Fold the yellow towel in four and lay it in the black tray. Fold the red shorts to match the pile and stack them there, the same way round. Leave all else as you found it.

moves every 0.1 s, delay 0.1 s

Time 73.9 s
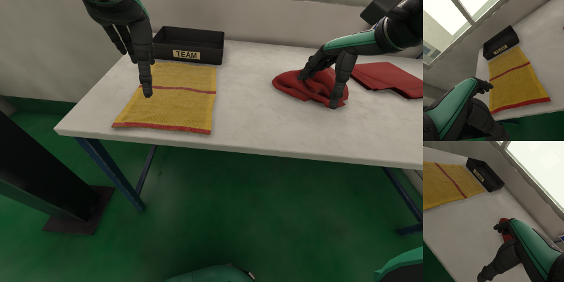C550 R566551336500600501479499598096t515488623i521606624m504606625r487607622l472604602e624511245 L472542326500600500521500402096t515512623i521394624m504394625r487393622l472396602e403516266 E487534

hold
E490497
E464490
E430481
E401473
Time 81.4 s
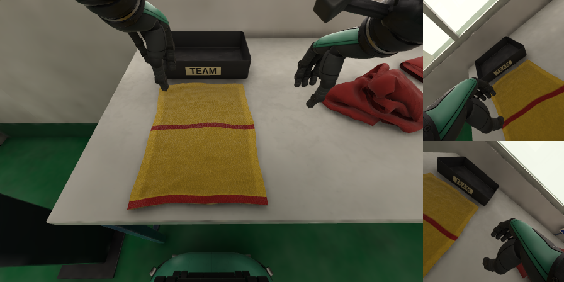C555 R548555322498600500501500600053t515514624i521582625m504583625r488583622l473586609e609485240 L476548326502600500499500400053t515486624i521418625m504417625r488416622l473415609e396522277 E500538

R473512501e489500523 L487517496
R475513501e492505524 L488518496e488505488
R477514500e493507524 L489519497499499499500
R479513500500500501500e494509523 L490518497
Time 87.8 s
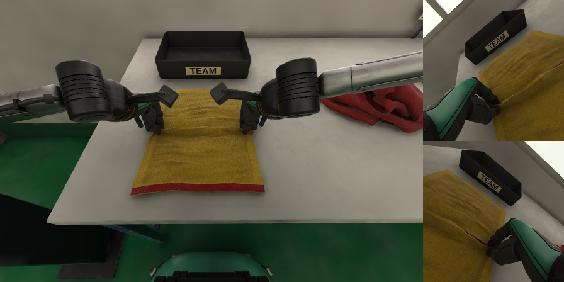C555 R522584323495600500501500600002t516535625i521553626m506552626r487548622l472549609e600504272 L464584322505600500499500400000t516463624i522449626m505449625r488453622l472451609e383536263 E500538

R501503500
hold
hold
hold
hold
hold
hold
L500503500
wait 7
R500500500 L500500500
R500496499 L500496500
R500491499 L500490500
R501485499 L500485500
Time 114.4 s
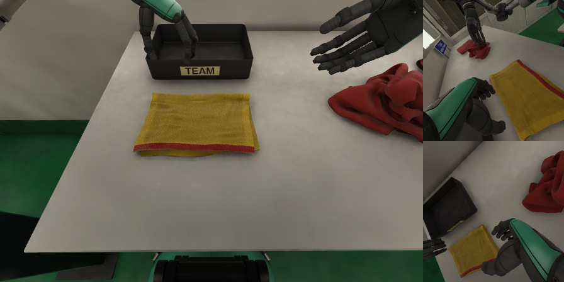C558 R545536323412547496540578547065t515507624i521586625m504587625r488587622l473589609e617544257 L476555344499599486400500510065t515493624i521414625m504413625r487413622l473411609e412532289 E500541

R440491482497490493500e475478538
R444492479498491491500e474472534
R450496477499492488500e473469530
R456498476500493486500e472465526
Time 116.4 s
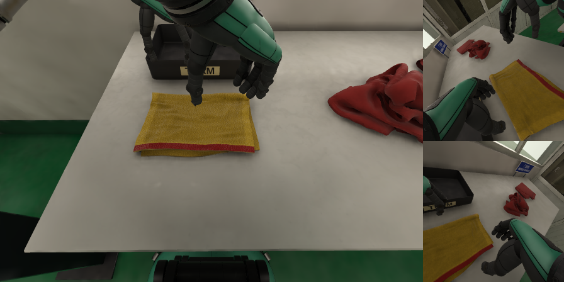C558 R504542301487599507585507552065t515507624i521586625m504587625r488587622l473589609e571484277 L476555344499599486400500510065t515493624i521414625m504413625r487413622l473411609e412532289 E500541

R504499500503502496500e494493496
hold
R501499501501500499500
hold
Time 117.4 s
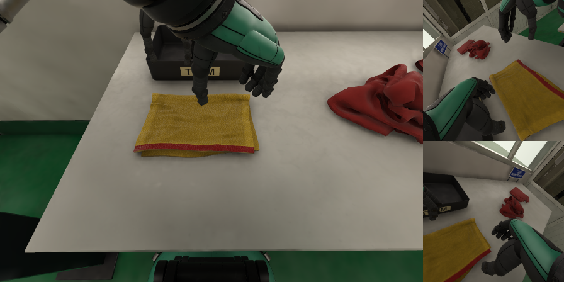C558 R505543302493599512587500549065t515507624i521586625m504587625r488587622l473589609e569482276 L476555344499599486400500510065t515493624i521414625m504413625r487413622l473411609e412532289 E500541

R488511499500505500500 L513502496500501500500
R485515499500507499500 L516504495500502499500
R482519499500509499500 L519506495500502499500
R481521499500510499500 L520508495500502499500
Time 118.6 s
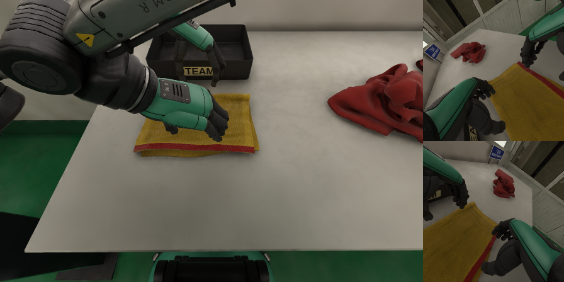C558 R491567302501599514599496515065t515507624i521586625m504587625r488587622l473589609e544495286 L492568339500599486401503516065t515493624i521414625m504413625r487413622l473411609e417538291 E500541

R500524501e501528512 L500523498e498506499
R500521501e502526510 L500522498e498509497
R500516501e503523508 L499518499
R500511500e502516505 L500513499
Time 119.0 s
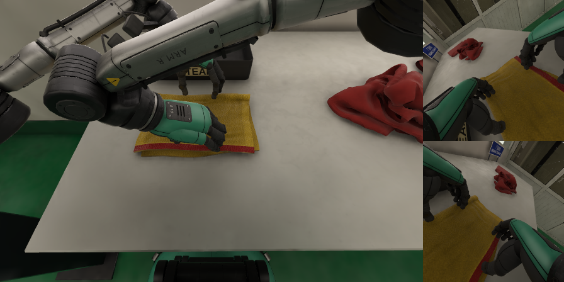C558 R491577303502599514599496514065t515507624i521586625m504587625r488587622l473589609e544507291 L492577338501599485401503517065t515493624i521414625m504413625r487413622l473411609e416542290 E500541

R500506500 L500507500
hold
L500500499
R500500499
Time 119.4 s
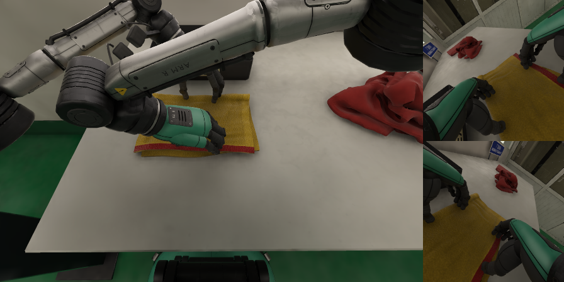C558 R491579303502599514599496514065t515507624i521586625m504587625r488587622l473589609e544511292 L492580338501599486401504517065t515493624i521414625m504413625r487413622l473411609e416544290 E500541

hold
hold
hold
R500499499 L500499499
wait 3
R500502500e502506502 L500502500
R500505500e502510503 L500504500
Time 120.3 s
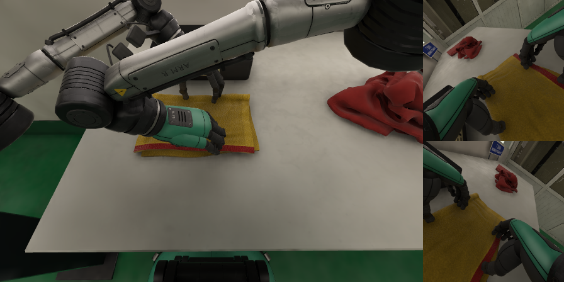C558 R491579302502599514599496514065t515507624i521586625m504587625r488587622l473589609e544511292 L492580338501599486401503517065t515493624i521414625m504413625r487413622l473411609e416544289 E500541

R500506500e502512503 L500506500
R500505500e501509502 L500505500
R500503499e502508502
Re501504501
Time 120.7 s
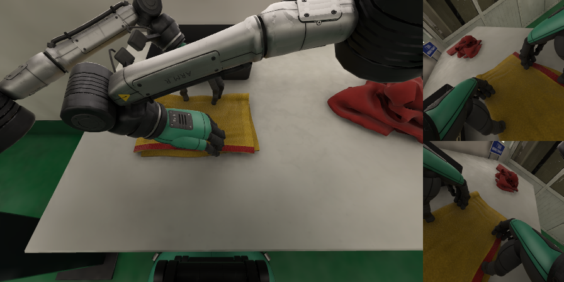C558 R491581302502599514599496514065t515507624i521586625m504587625r488587622l473589609e544516294 L492582338501599486401504517065t515493624i521414625m504413625r487413622l473411609e416545289 E500541

hold
hold
R500502500
R500503500
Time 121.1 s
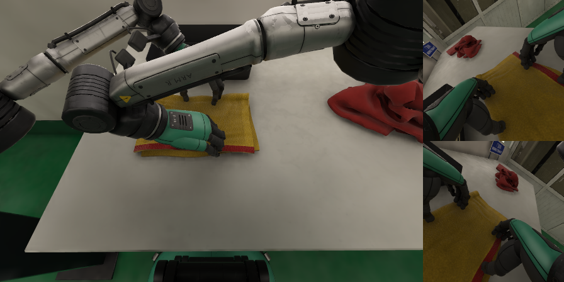C558 R491582302502599514599496514064t515507624i521586625m504587625r488587622l473589609e544516294 L492582338501599486401503517065t515493624i521414625m504413625r487413622l473411609e416545289 E500541

Lt501500500
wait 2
R500502500
R500503500
R500503500
R500503500
Lt501499500
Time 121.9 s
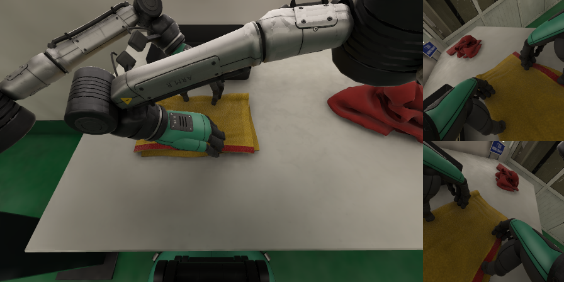C558 R491582302501599515599497514064t515507624i521587625m504587625r488587622l473589609e544517294 L492582338501599486401503517064t515493624i521414625m504413625r487413622l473411609e416545289 E500541

Rm500500501 Lm501500501
Rt500503500i500496500m500497500r500497500l500499500 Lt500497500i500503500m500503500r500503500l500501500
Rt500505500i500494500m500495500r500495500l500497500 Lt500495500i500506500m500505500r500505500l500504500
Rl500497500 L499501500t500495500m500505500
Rt500505500i500495500m500495500r500495500l500496500 Lt500495500i500505500m500505500r500505500l500504500
Rt500505500i500495500m500495500r500495500l500496500 L500501500t500495500i500505500m500505500r500505500l500504500
Rt500505500i500495500r500495500l500496500 Li500505500m500505500r500505500l500505500
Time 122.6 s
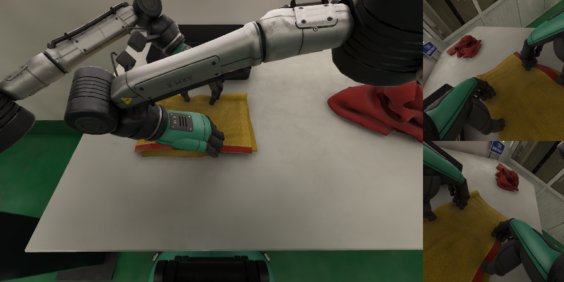C558 R491582302501599515599497514058t515509624i521581625m504582625r488582622l473585609e544517294 L492582338501599486401503517055t515489624i521419625m504418625r488418622l473415609e416545289 E500541

Rt500505500i500495500m500496500r500495500l500497500 Lt500496500i500505500m500505500r500505500l500504500
Rt500505500i500495500m500496500r500495500l500496500 Lt500496500i500505500m500505500r500505500l500504500
Rt500505500i500495500m500496500r500495500 Lt500496500i500505500m500505500r500505500l500504500
Rt500505500i500495500m500496500r500495500l500496500 Lt500496500i500504500m500505500r500505500l500504500
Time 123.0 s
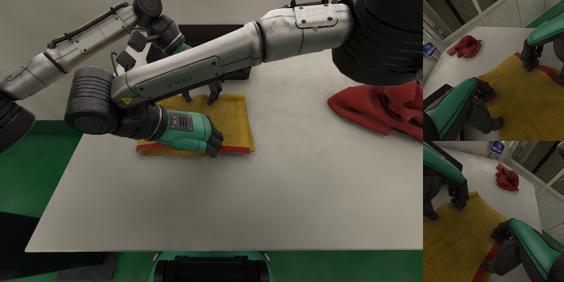C558 R491582303501599515599497514050t515511624i521576625m504578625r488577622l473580609e544517294 L492582338501599486401504517046t515485624i521425625m504424625r488424622l473420609e416545289 E500541

Rt500505500i500495500m500496501r500495500l500496500 Lt500495500i500504500m500505500r500505500l500504500
Rt500505500i500495500m500496501r500495500 Li500504500m500505500r500505500l500504500
Rt500505500i500495500m500496501r500495500l500496500 Lt499495500i500504500m500505500r500505500l500504500
Rt499506500i500495500m500495500r500495500l500496500 Lt499495500i500504500m500505500r500505500l500504500
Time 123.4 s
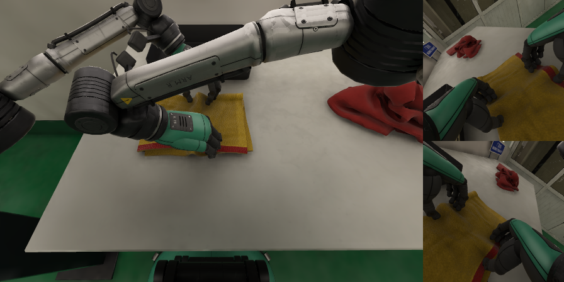C558 R491582303501599515599496514042t516514624i521570625m504573625r488571622l473575609e544517294 L492582338501599486401504517037t516481624i521431625m504429625r488430622l473426609e416545289 E500541

Ri500495500m500495500r500495500l500496500 Lt500495500i500504500m500505500r500505500l500505500
Rt499506500i500495500m500495500r500495500l500496500 Lt500495500i500504500m500505500r500505500l500505500
Rt500506500i500495500m499495500r500495500l500495500 Lt500494500i500505500m500505500r500505500l500505500
Rt500506500i500495500m499496500r500494500l500495500 Lt500494500i500505500m500505500r500505500l500505500
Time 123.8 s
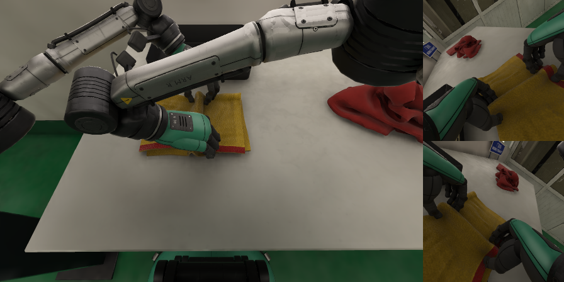C558 R491582303501599515599496514032t515518624i521565625m505568625r488566622l473571609e544517294 L492582338501599486401504517027t515477625i521435625m504434625r488435622l473431609e416545289 E500541

Rt500506500i500494500m500496500r500494500l500495500 Lt500494500i500505500m500505500r500505500l500505500
Rt500506500i500494500m500496501r500494500l500495500 Lt500494500i500505500m500505500r500505500l500505500
Rt500507500i500494500m500496501r500494500l500494500 Lt500493500i500505500m500505500r500506500l500505500
Rt500507499i500493499m500496500r500494499l500494500 Lt499492500i500505500m500506500r500506500l500505500
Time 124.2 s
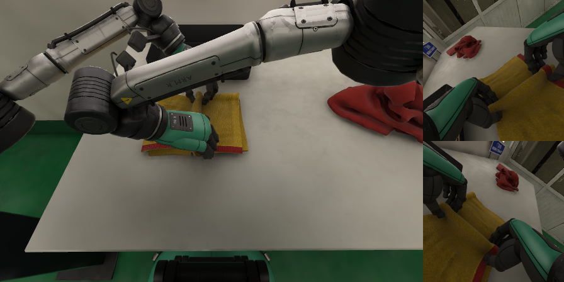C558 R491582303501599515599496514022t515523625i521559626m504562625r488559622l472565610e544517294 L492582338501599486401504517018t516473625i521441626m504439626r488441622l472437609e416545289 E500541

Rt499507499i500493499m500495500r500494499l500494500 Lt499491499i500506500m500506500r500506499l500506500
Rt499507500i500493499m500495500r500494500l500494500 Lt499495498i500507499m500506499r500506499l500506500
Ri499494499m500496500r500495500l500494500 Li500508499m500507499r500506499l500506500
Rt500502499i499493498m500495500r500495500l500494500 Li500508498m500508498r500505500l500506500
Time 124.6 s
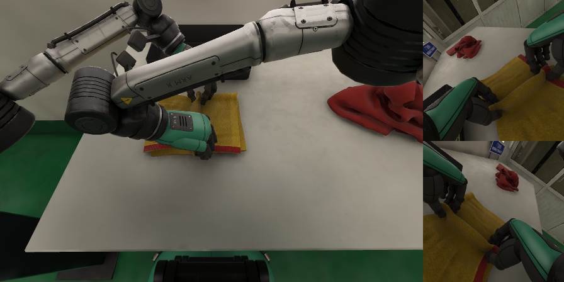C558 R491582303502599515599496514013t515528625i522554626m504557625r488553622l472557610e544517294 L492581338501599486401504517011t516470626i521445626m504443627r488447622l472444609e416545289 E500541

Ri499497499m500495500r500496500l500494500 Lt500495499i500507498r500505500l500505500
Rm500495500 Lt500487497m500503498
Rt500504499m500499499 Lt502473492i498512495m500506496
Rt501518496i499492497m500497498 Lt503461484i498518491m500509494
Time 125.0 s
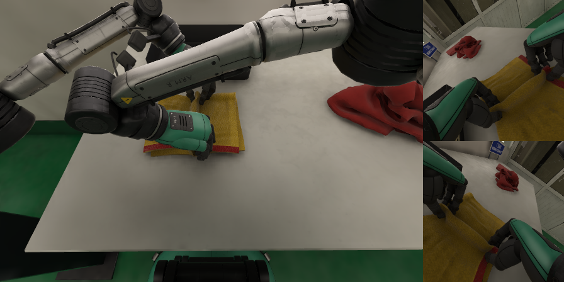C558 R491582303502599515599496514011t515526625i521552626m504554626r488548622l472550610e544517294 L492582338501599486402504517010t516473625i522449626m504447626r487452622l472450610e416545289 E500541

Rt502530490i499485493m500494496 Lt504460482i498520490m500510494
Rt504539484i498479490m500491495 Li499521490m501511494
Lm501511495
Ri495481491m501491496
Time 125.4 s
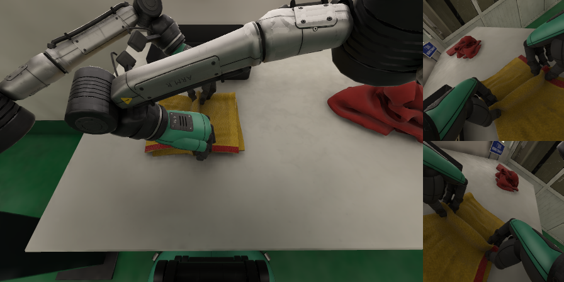C558 R491582303502599515599496514006t516531624i523551626m504553624r488548622l472549610e544517294 L492582338501599486402504517006t515468625i521448626m504446625r487452622l472451609e416545289 E500541

Rt504536484i497478490m501490496 Li498522490m501512495
Rm501489496 Lt504462482
Rt504536483i498477489r500499499 Lt504461482i498523489m501512494
Rt504537483i498477489m500489495
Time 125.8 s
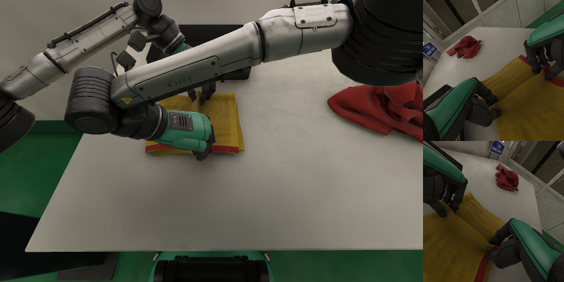C558 R491582303502599515599496514006t515531624i521552626m505553625r488548622l472549610e544517294 L492581338501599486401504517006t516468625i521448626m505447626r487452622l472451609e416545289 E500541

Rt504538483m500489495
L499503501
Ri497477489 Lm501512494
hold
Rm502489495
